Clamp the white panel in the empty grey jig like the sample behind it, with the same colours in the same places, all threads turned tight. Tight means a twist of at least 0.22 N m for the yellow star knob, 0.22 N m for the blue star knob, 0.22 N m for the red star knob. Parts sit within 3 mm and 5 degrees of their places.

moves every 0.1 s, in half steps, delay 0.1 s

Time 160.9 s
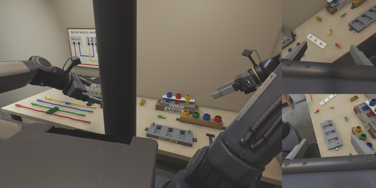C522 R573556388432563539556509582110e568500304 L448562398551556565555537425110e409521283

hold
R500496500 L500496500
R500484500e500484500 L500484500e500484500
R500468500e500468500 L500468500e500468500
R500454498e500458498 L500456498e500458500
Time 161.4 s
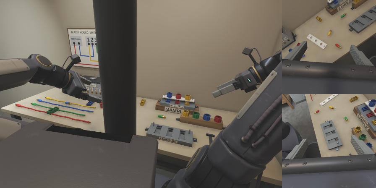C522 R573554388432563539556509582110e568499304 L448559398551556565555537425110e410520283

R500448498e498458498 L500448498e502458498
R498450500e498458498 L498450500e502458500
R500456500e500458500 L498456500e502458500
R500460500e500458500 L500460500e500458500
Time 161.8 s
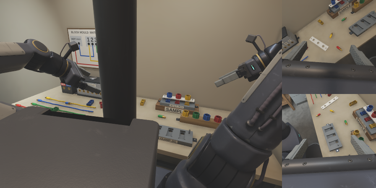C522 R573543388432563539556509582110e567490303 L448549398551557565555537425110e410511282

R500458500e500458500 L500458500e500458500
R498460500e500458500 L500458500e498458500
R498458500e500458500 L500458500e500458500
R500460498e500460500 L500460498e500460500
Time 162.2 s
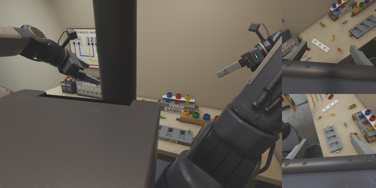C522 R573535388432563539556509582110e567481303 L448540398551556565555537425110e410502282

R500460498e500458500 L498462498e500458500
R500470500e502458502 L498470500e496458501
R500486500e503474504 L500486500e496474503
hold
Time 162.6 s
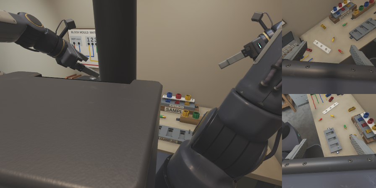C522 R573528388432563539556509582110e568473304 L447533398551556565555537425110e410493282

hold
hold
hold
hold
B501504500
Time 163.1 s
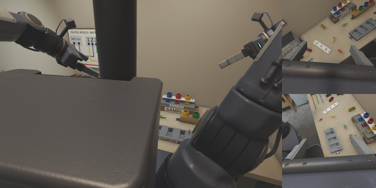C522 R573528388432563539556509582110e568472304 L448533398551556565555537425110e409492283

B504513500
R496498501 B508524500
B512535500
B515545500
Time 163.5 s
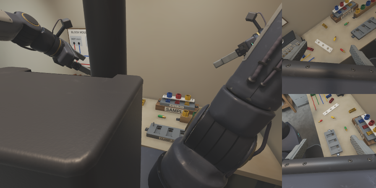C522 R567528391432562539556509582110e563472306 L442533401551556565555537425110e405492285

B518552500
B520558500
B521562500
B521565499
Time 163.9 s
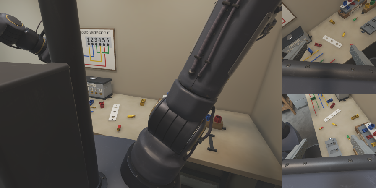C522 R546528403432562539556509582110e544472317 L421533413551556565555537425110e386492296

B521565499
B521562500
B520558500
B517552500
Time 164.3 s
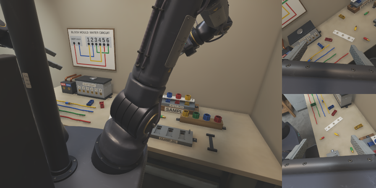C522 R518528419433563539556509582110e514472335 L393534429551556565555537425110e356492314

B515545500
B512535500
B509525500
B505515500
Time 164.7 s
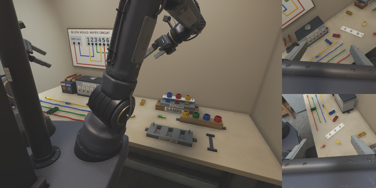C522 R504528427433563539556509582110e500472343 L379534438551556565555537425110e341492322

hold
hold
hold
hold
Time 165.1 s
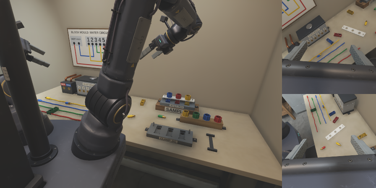C522 R503528428432563539556509582110e498472344 L378533438551556565555537425110e340492323

hold
hold
hold
hold
R500514512500498498482
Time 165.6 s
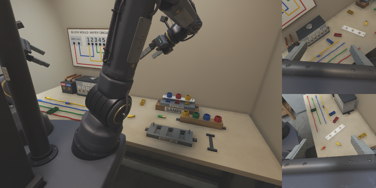C522 R503528428432563539556509582110e498472344 L378533438551556565555537425110e340492323

R502532528500496498500
R505554548499492496500
R508568562499490494500
R507576568499488494500
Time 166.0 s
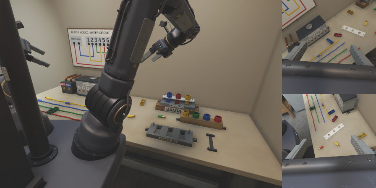C522 R504534433432564537554509584110e503473350 L378533438551556565555537425110e340492323

R507580570501488494500
R509578567501488494500
R509578567501490492500
R507578570501490492500
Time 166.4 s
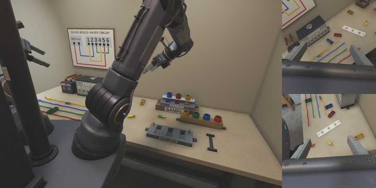C522 R506551448432567530546507589092e512479368 L378533438551556565555537425110e340492323

R507578570501488494500
R509580569501488494500
R509578567501490494500
R507578570501490492500
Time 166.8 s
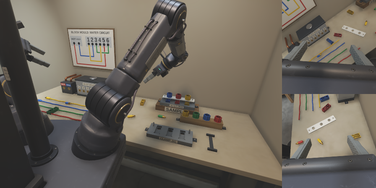C522 R508570465433570523537505593092e520493390 L378533438551556565555537425110e340492323

R507578570501490492500
R507578568501488494500
R509578567503488493500
R509578567503490493500
